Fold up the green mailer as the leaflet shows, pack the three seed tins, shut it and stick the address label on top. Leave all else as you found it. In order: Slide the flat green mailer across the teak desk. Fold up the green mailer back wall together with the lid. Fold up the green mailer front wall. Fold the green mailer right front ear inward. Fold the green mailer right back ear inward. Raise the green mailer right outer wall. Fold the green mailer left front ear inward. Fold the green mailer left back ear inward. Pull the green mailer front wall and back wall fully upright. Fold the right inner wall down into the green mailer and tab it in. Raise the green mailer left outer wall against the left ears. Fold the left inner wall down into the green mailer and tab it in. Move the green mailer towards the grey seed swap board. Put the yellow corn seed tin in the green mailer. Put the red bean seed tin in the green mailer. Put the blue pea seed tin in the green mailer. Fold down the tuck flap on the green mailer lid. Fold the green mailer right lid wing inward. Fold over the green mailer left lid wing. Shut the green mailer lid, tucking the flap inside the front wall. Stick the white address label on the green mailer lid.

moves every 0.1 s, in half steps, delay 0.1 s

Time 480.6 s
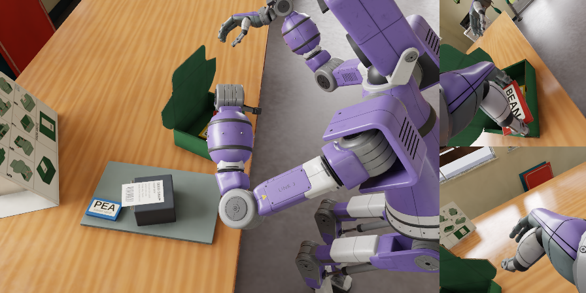C547 R515689560443558441429501570046t515516625i521578625m504577626r488578622e606705531 L514710477487599504486502401089t515504624i521400626m504400625r487400622e520696387

L528506530498536502500r501503500
L521508534498536502500
L505510540498534500500
L472518546498526496500
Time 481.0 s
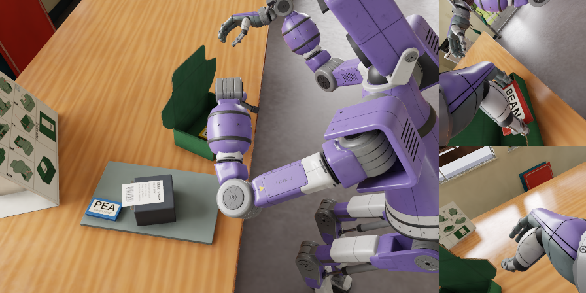C547 R515689560443558441429501570046t515516625i521578625m504577626r488578622e606705531 L519712484487599506460500408089t515504624i521400626m504400625r487400622e519695396

L440528549495514492500
L429544546493506489500r500504501
L435554537493500489500
L463536519497498492500
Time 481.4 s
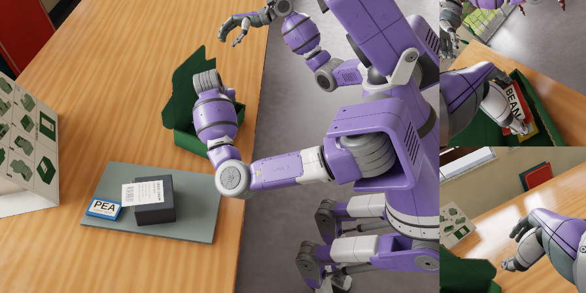C547 R515689560443558441429501570046t515516625i521578625m504577626r488578622e606705531 L507720495495600502450500413089t515504624i521400626m504400625r487400622e518692409

L488512505
hold
hold
hold
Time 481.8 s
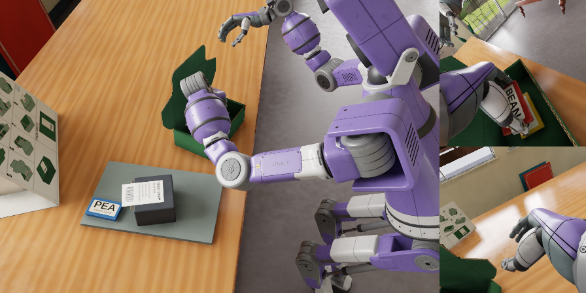C547 R515689560443558441429501570046t515516625i521578625m504577626r488578622e606705531 L504723496498600502451500413089t515504624i521400626m504400625r487400622e519692410

L500500500500500502500
L500512500500500500500
L500536500498500496500
L500550500
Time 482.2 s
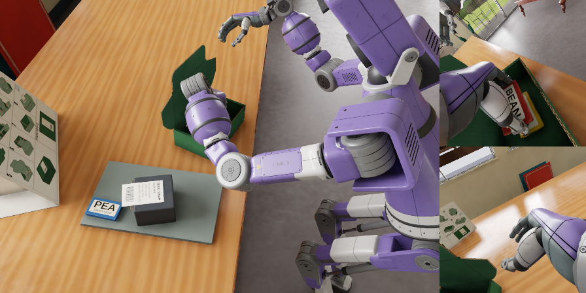C547 R515689560443558441429501570046t515516625i521578625m504577626r488578622e606705531 L504727496498600501451500413089t515504624i521400626m504400625r487400622e519693411

L502550498498500496500
L502538498
L500526500
L500514500
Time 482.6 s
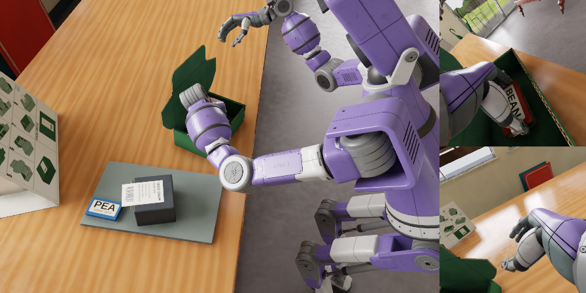C547 R515689560443558441429501570046t515516625i521578625m504577626r488578622e606705531 L504735496500600500451500413089t515504624i521400626m504400625r487400622e521695411

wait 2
L500500500
hold
Lt500489501i500506501m500503500r500502500
Lt500501500i500501500m500501500r500500501
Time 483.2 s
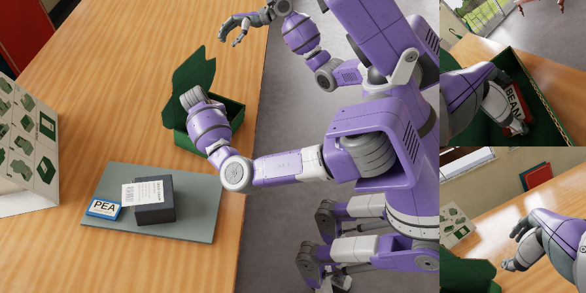C547 R515689560443558441429501570046t515516625i521578625m504577626r488578622e606705531 L504736496500600500451500413090t515505624i521400626m504400625r487400622e521696411

Li500499500m500499500r500499500
Lt500501500i500498500m500498500r500498500
Lt500501500i500498499m500497500r500497500
Li500498499m500497500r500497500
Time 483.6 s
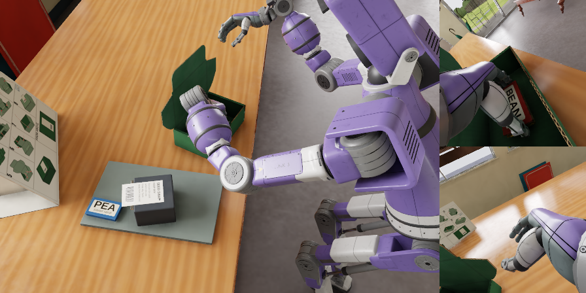C547 R515689560443558441429501570046t515516625i521578625m504577626r488578622e606705531 L504736496500600500451500413094t515507624i521397625m504398625r487398622e521696411

Lt500504499i500497499m500496500r500496500
Lt500504499
Li500495498
Li500498499
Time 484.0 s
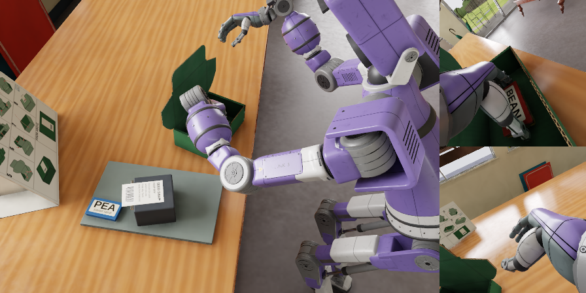C547 R515689560443558441429501570046t515516625i521578625m504577626r488578622e606705531 L504736496500600500451500413096t515512623i521395625m504394625r487394622e521696411

Lr501499499
hold
hold
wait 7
L500476500
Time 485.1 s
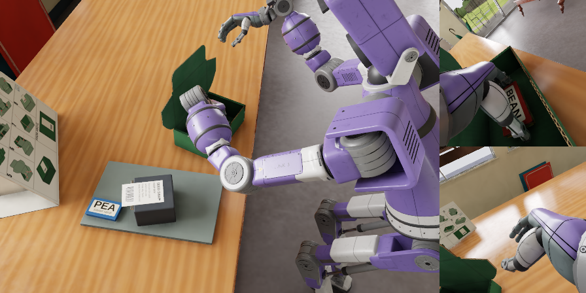C547 R515689560443558441429501570046t515516625i521578625m504577626r488578622e606705531 L504736496500600500451500413096t515513623i521398625m504394625r488393621e521696411

L500432500
L501406492502498504500e477466484
L502406478505490510500
L495428460505480510500
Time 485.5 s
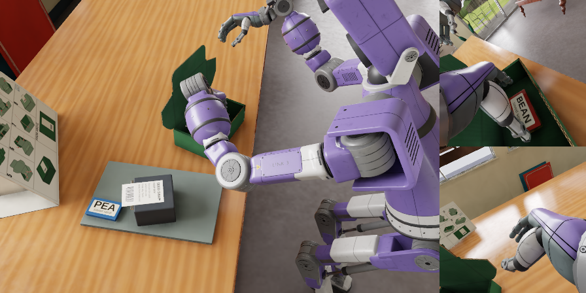C547 R515689560443558441429501570046t515516625i521578625m504577626r488578622e606705531 L505721495497600502453500412096t515513623i521398625m504394625r488393621e519692410

L484458445504472506500
L475476436502466502500
L471484436502462498500
L469486438500462498500
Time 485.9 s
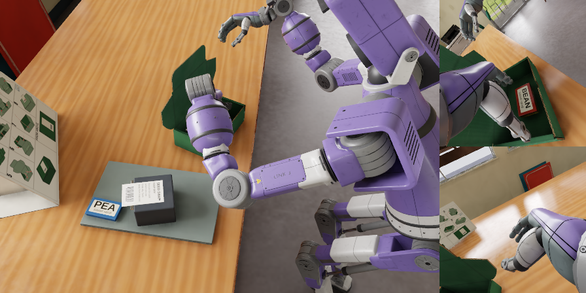C547 R515689560443558441429501570046t515516625i521578625m504577626r488578622e606705531 L499712481493600503478502403096t515513623i521398625m504394625r488393621e516691392

L469490438500464498500
L469488436500464498500
L469488436500462498500
L467488436500462498500
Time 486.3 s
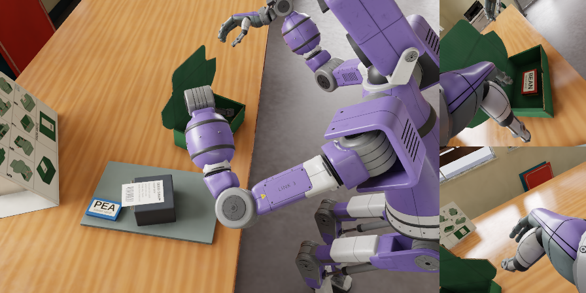C547 R515689560443558441429501570046t515516625i521578625m504577626r488578622e606705531 L493709469493600502502502400096t515513623i521398625m504394625r488393621e517691382

L465490439502464498500
L461492441502464498500
L455492441500464498500
L447492442500464498500
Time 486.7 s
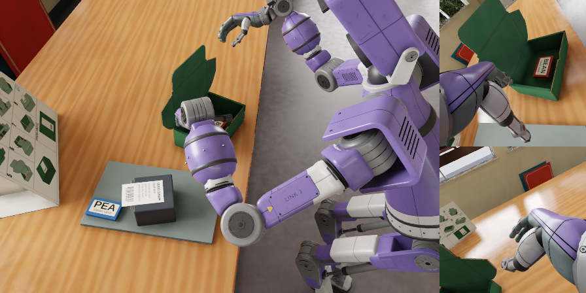C547 R515689560443558441429501570046t515516625i521578625m504577626r488578622e606705531 L484707454495600501533503406096t515513623i521398625m504394625r488393621e520688368

L441494442500462498500
L434496447500462498500
L426498450500462498500
L420498450500464498500
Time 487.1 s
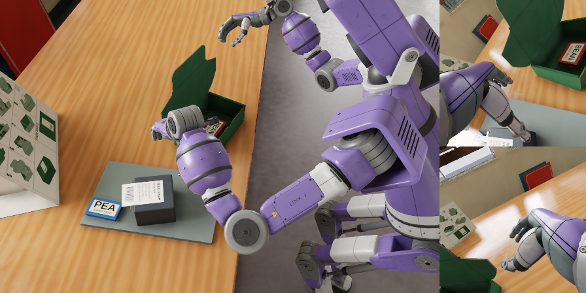C547 R515689560443558441429501570046t515516625i521578625m504577626r488578622e606705531 L469706442497600500560502420096t515513623i521397625m504394625r488393621e521686364

L416500450500464500500
L412502451500462500500
L414502453500462500500
L416500454500464500500
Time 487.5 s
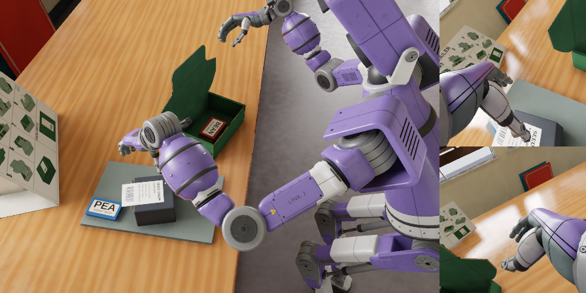C547 R515689560443558441429501570046t515516625i521578625m504577626r488578622e606705531 L452706432498600499578501437096t515513623i521397625m504394625r488393621e519684365

L416500452500464500500
L412502451500462500500
L410506451500462500500
L419522460500468500500
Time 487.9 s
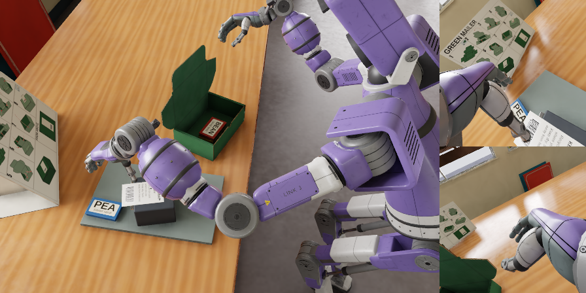C547 R515689560443558441429501570046t515516625i521578625m504577626r488578622e606705531 L433706422500600500592500461096t515513623i521397625m504394625r488393621e515681372

L430548471500474500500
L451552486500484502500
L478528496
hold
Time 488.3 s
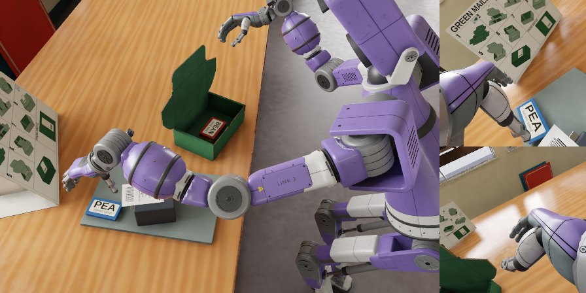C547 R515689560443558441429501570046t515516625i521578625m504577626r488578622e606705531 L420715416501600501597499477096t515513623i521397625m504394625r488393621e512678382

L500500500498500502500
hold
hold
hold
hold
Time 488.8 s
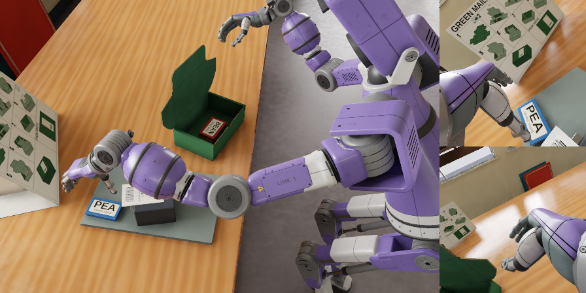C547 R515689560443558441429501570046t515516625i521578625m504577626r488578622e606705531 L420715416500600500597500477096t515513623i521396625m504394625r488393621e512678382

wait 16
L498528500
L498554500
L504560500
L508548497
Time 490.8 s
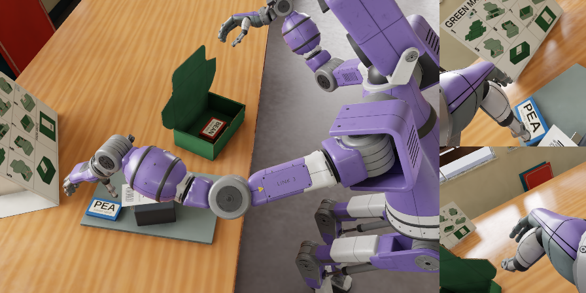C547 R515689560443558441429501570046t515516625i521578625m504577626r488578622e606705531 L420721416500600500597500476096t515513623i521396625m504394625r488393621e512680383

L510540497
L508532497
L510528497
L512524499e507510485
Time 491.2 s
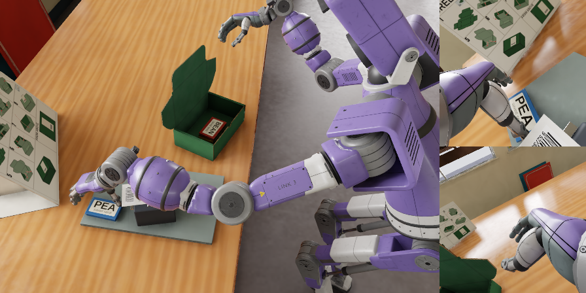C547 R515689560443558441429501570046t515516625i521578625m504577626r488578622e606705531 L422730416500600500597500477096t515513623i521396625m504394625r488393621e514685382

L508522497
L504520498
L502518500
L502516500
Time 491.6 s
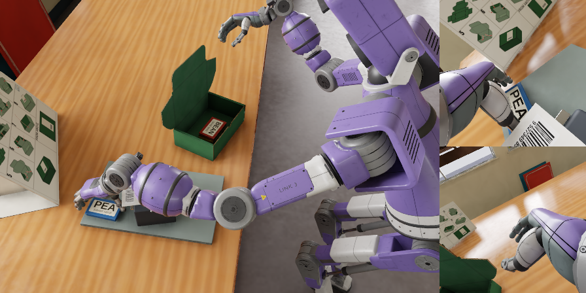C547 R515689560443558441429501570046t515516625i521578625m504577626r488578622e606705531 L424735415500600500597500477096t515513623i521396625m504394625r488393621e516687380

L502510500
L500504500
hold
hold
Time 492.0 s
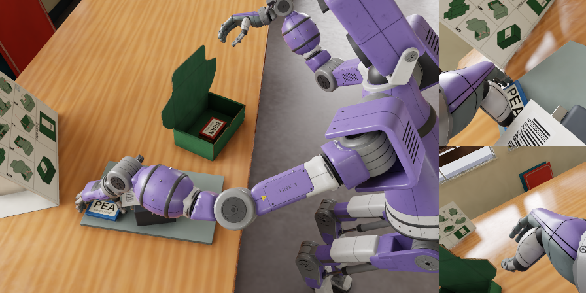C547 R515689560443558441429501570046t515516625i521578625m504577626r488578622e606705531 L424738415500600500597500477096t515513623i521396625m504394625r488393621e516688380

hold
Lt500491502i500504501m500504500r500505500
Lt500490502i500510501m500509500r500510500
Lt500491501m500511500r500511500
Lt500493502i500499500m500499500r500503500
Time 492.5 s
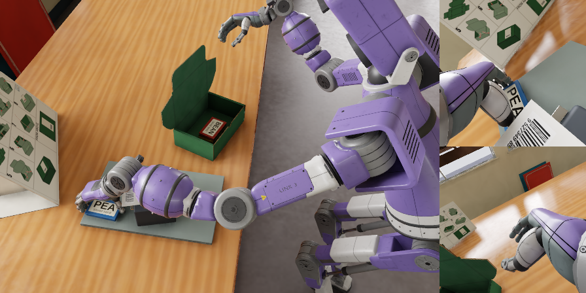C547 R515689560443558441429501570046t515516625i521578625m504577626r488578622e606705531 L424738415500600500597500477091t515508624i521402626m504402625r488402621e516688380

Lt500483503i500502501m500498500
Lt500474503i500509503m500501501r500499500
Lt500477502i500513503m500504501r500504501
Lt501477502i500513503m500505501r500506501
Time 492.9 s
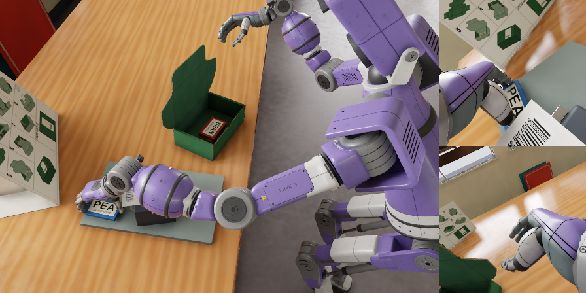C547 R515689560443558441429501570046t515516625i521578625m504577626r488578622e606705531 L424737415500600500597500476090t515505625i521399626m504400626r488400621e516688380

Lm500505500
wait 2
L496488502
L490470503
L484450503
L480436504
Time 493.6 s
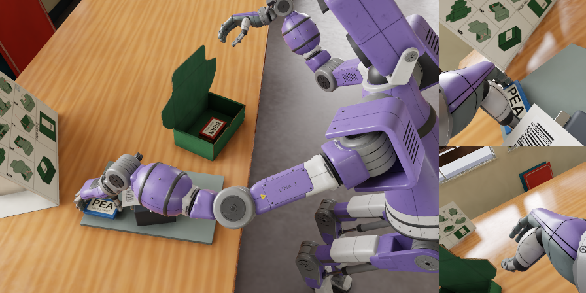C547 R515689560443558441429501570046t515516625i521578625m504577626r488578622e606705531 L422733416500600500597500476090t516505625i521399626m504400626r488401621e514685382

L488426503
L498416502
L512412501500502500500
L527416506500508500500t499478501
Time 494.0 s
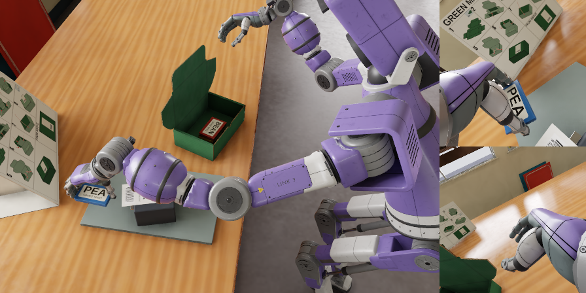C547 R515689560443558441429501570046t515516625i521578625m504577626r488578622e606705531 L421716416500600500597500476090t516505625i521399626m504400626r488401621e512679381

L550440518498520502500
L569472533498532502500
L575492538498536502500e520516452
L575498540498538502500
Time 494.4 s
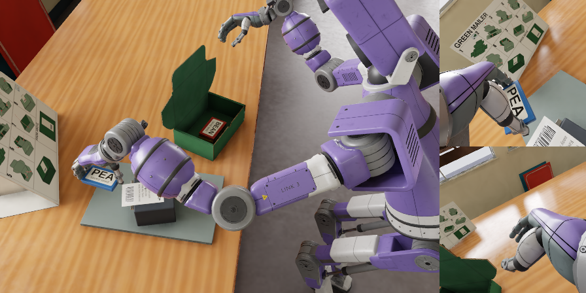C547 R515689560443558441429501570046t515516625i521578625m504577626r488578622e606705531 L432705421497600499592502460090t515505624i521400626m504400626r488401621e515680371

L575502540500538500500
L573502538500538500500
L573504538498538502500
L573504538498538502500
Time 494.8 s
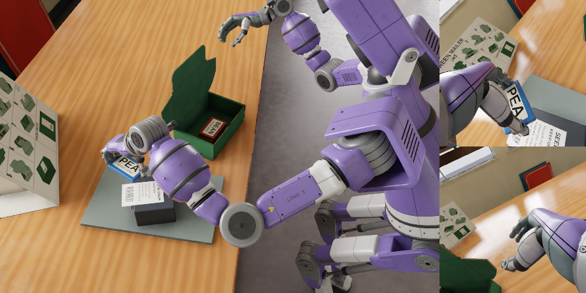C547 R515689560443558441429501570046t515516625i521578625m504577626r488578622e606705531 L448705429495600499577503436090t515505624i521400626m504400626r488401621e519683364

L573504540500538500500
L573502540500538500500
L573504540498538502500
L573504540498538502500
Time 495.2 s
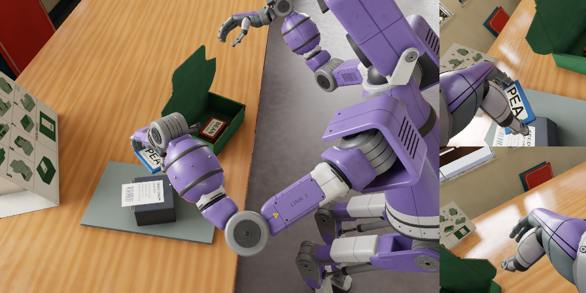C547 R515689560443558441429501570046t515516625i521578625m504577626r488578622e606705531 L464706438492600499556504417090t515505624i521400626m504400626r488401621e521685361

L572504542500538502500
L570504547500538502500
L566506551498538500500
L567506555498538500500
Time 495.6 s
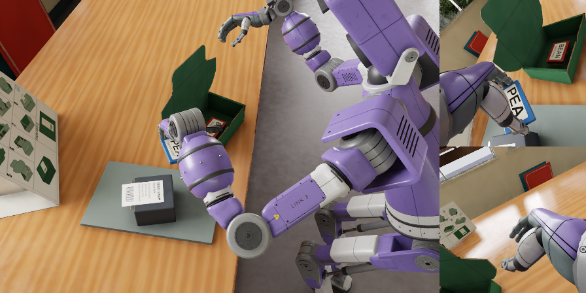C547 R515689560443558441429501570046t515516625i521578625m504577626r488578622e606705531 L480707447490599501530504405090t515505624i521400626m504400626r488401621e522687364

L563506559498538502500
L557506562498536502500
L555508566500536502500
L554510570500538502500
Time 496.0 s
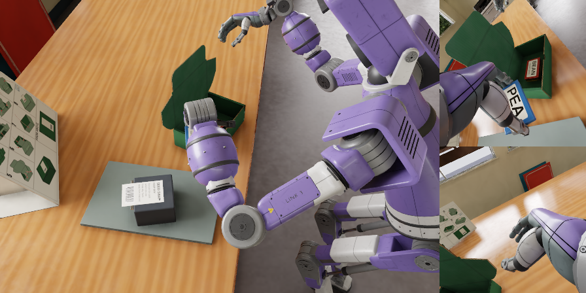C547 R515689560443558441429501570046t515516625i521578625m504577626r488578622e606705531 L493708460488599502502503400090t515505624i521400626m504400626r488401621e519691373

L552510572498538502500
L554510574498536502500
L552512574498536502500
L544512573498536500500t499478502i499513502m501504500r501505501
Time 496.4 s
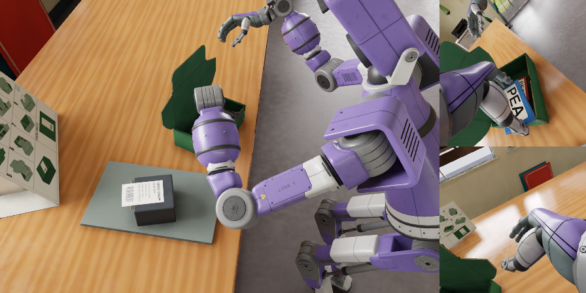C547 R515689560443558441429501570046t515516625i521578625m504577626r488578622e606705531 L504710474488599504477501403090t515505624i521400626m504400626r488401621e518692385

L524518578498534498500
L502528578498528496500
L473548562495516490500
L453560540493506487500
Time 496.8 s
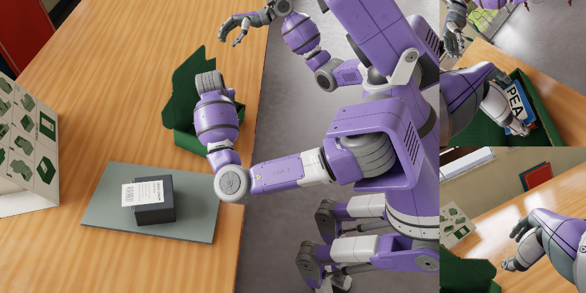C547 R515689560443558441429501570046t515516625i521578625m504577626r488578622e606705531 L510715491490599505453500412089t515505624i521401626m504401626r488401622e517692403

L465540519495500490500
L486514505
hold
hold
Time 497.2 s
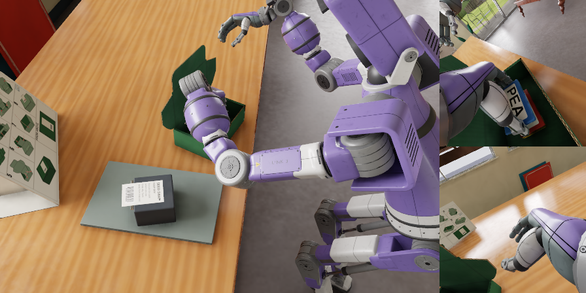C547 R515689560443558441429501570046t515516625i521578625m504577626r488578622e606705531 L504723497498600501451500413089t515505624i521401626m504401626r488401622e518691411

hold
hold
L498500500
hold
L498498500
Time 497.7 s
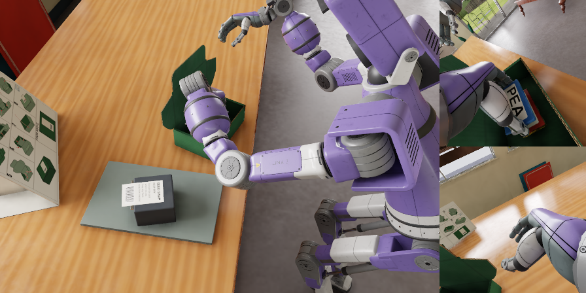C547 R515689560443558441429501570046t515516625i521578625m504577626r488578622e606705531 L503723497497600501451500413089t515505624i521401626m504401626r488401622e518691411

hold
hold
hold
L500528500500500498500
L502552500498500494500
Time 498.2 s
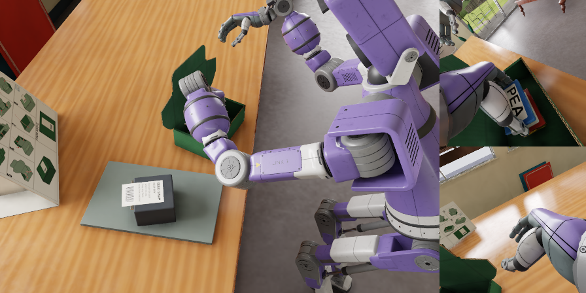C547 R515689560443558441429501570046t515516625i521578625m504577626r488578622e606705531 L503725497498600501451500413089t515505624i521401626m504401626r488401622e519692411

L502546498
L500526500
L500512500t501478502i499511502m499504500r500504501
L500504500
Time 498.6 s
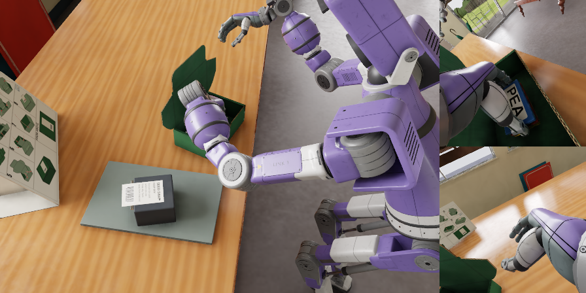C547 R515689560443558441429501570046t515516625i521578625m504577626r488578622e606705531 L503733496500600500451500413089t515505624i520401626m504401625r488401622e520694412

hold
hold
L500500500t500489502i500506502m500502501r500502500
Lt499500500i500501500m501500500r501500500
Lt500501500i500499500m500499500r500499500
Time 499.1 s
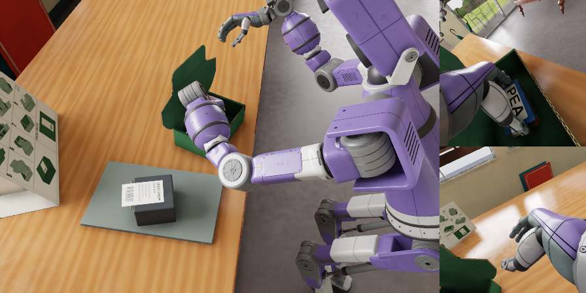C547 R515689560443558441429501570046t515516625i521578625m504577626r488578622e606705531 L503733496500600500451500413090t516505624i520400626m503400626r488401622e520694412

Lt500501500m500498500r500498500
Lt500501500i500498500m500498500r500497500
Lt500502500i500498500m500497500r500497500
Lt500505499i500497499m500496500r500495500
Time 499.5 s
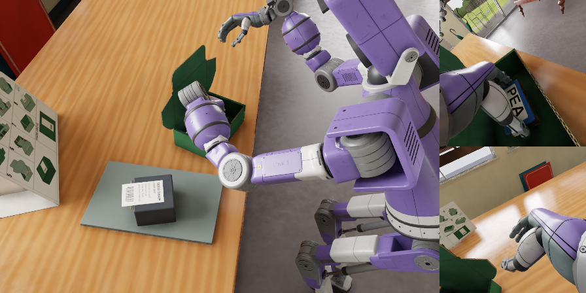C547 R515689560443558441429501570046t515516625i521578625m504577626r488578622e606705531 L503733496500600500451500413095t515508624i520398625m504398626r488398622e520694412

Li501497499m500496500
Lt500502499
hold
hold
